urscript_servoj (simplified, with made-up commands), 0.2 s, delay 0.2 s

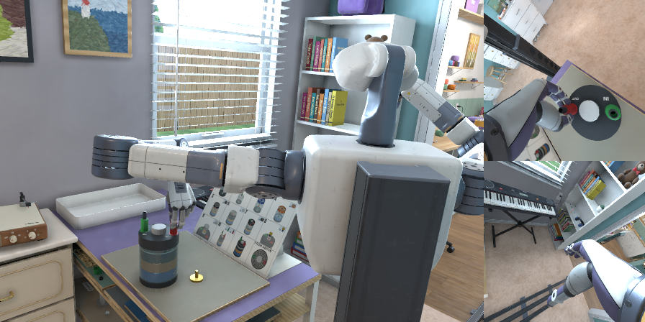R joints 94 35 -56 92 -116 103 -134, 606 -179 490, 0 0 -100, 100 0 0, 96, tips 15 -12 123, 21 106 124, 4 106 125, -13 107 122, -28 104 102. L joints 56 95 -65 111 105 -96 -135, 321 482 213, 23 12 -97, 85 46 26, 18, tips 15 -29 124, 24 -62 125, 5 -62 125, -9 -41 57, -22 -41 51. Torso joints 744. Camera -760 261 710, 97 2 -26, 4 -100 7
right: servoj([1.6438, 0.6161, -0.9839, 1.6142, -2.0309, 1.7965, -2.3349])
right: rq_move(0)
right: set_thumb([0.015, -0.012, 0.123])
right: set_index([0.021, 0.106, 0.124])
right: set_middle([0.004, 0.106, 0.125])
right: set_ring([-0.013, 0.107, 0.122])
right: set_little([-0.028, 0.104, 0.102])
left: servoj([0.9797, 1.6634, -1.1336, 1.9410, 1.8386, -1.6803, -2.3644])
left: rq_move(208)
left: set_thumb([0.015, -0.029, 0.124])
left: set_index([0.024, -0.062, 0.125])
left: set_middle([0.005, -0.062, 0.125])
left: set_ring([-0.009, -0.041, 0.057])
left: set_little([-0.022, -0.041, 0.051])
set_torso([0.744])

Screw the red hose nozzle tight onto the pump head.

left: servoj([0.9785, 1.6600, -1.1307, 1.9466, 1.8246, -1.6898, -2.3895])
left: rq_move(164)
left: set_thumb([0.015, -0.022, 0.124])
left: set_index([0.024, -0.071, 0.125])
left: set_middle([0.005, -0.071, 0.125])
left: set_ring([-0.009, -0.040, 0.061])
left: set_little([-0.021, -0.039, 0.055])
